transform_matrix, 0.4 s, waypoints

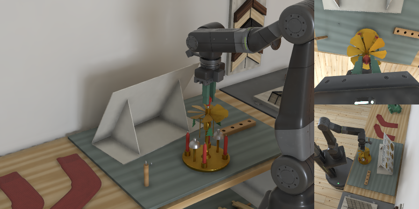R 402 -169 1071, 0 0 -100, -25 -97 0, 21. Camera -128 1289 1806, 40 -80 -44, -90 -44 -1
matrix: 0.969 -0.248 0.000 0.402 -0.248 -0.969 0.004 -0.169 -0.001 -0.004 -1.000 1.071; gripper: 0.021

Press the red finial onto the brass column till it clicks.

matrix: 0.969 -0.248 0.000 0.402 -0.248 -0.969 0.004 -0.168 -0.001 -0.004 -1.000 1.057; gripper: 0.000
